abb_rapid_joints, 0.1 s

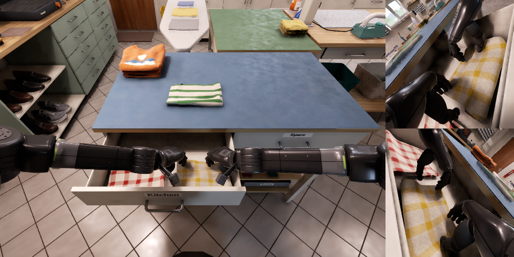R joints 72 40 -108 102 29 -35 58, 453 -91 747, 3 2 -100, 79 61 4, 47, tips 15 16 124, 21 78 125, 4 78 125, -12 76 122, -27 78 109. L joints 76 34 -114 101 27 -36 66, 454 62 748, 3 -2 -100, -79 61 -4, 49, tips 15 -15 124, 21 -79 125, 4 -79 125, -13 -79 122, -28 -81 109. Torso joints 297. Base. Head 0 46. Camera 92 0 1386, 67 0 -74, 0 -100 0
T_ROB_R: MoveAbsJ [71.8,39.8,-108.3,102.2,29.3,-35.4,57.7], vmax, fine, tool0;
T_ROB_R: g_MoveTo 47.0;
T_ROB_R: Set_thumb [14.8,15.8,124.2];
T_ROB_R: Set_index [21.0,77.8,125.1];
T_ROB_R: Set_middle [3.8,77.8,125.3];
T_ROB_R: Set_ring [-12.4,76.3,122.0];
T_ROB_R: Set_little [-27.3,77.9,109.5];
T_ROB_L: MoveAbsJ [76.2,34.0,-114.2,101.0,26.9,-35.7,66.4], vmax, fine, tool0;
T_ROB_L: g_MoveTo 49.2;
T_ROB_L: Set_thumb [15.5,-14.8,124.2];
T_ROB_L: Set_index [20.8,-78.8,125.3];
T_ROB_L: Set_middle [4.0,-79.3,125.2];
T_ROB_L: Set_ring [-12.6,-78.6,121.7];
T_ROB_L: Set_little [-27.5,-81.0,109.5];
Set_torso [297.0];
Set_base [0.0,0.0,0.0];
Set_head [-0.1,45.8];

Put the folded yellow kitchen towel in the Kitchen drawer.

T_ROB_R: MoveAbsJ [73.5,41.2,-107.6,105.1,30.1,-36.7,57.5], vmax, fine, tool0;
T_ROB_R: g_MoveTo 43.5;
T_ROB_R: Set_thumb [14.8,17.5,124.2];
T_ROB_R: Set_index [21.0,74.8,125.1];
T_ROB_R: Set_middle [3.8,75.8,125.3];
T_ROB_R: Set_ring [-12.4,75.3,122.0];
T_ROB_R: Set_little [-27.3,77.9,108.5];
T_ROB_L: MoveAbsJ [78.4,35.2,-114.1,104.0,27.1,-37.0,66.9], vmax, fine, tool0;
T_ROB_L: g_MoveTo 43.1;
T_ROB_L: Set_thumb [15.5,-17.8,124.2];
T_ROB_L: Set_index [20.8,-76.2,125.2];
T_ROB_L: Set_middle [4.0,-76.4,125.2];
T_ROB_L: Set_ring [-12.6,-75.6,121.7];
T_ROB_L: Set_little [-27.5,-79.0,109.5];
Set_base [0.0,-0.2,0.0];
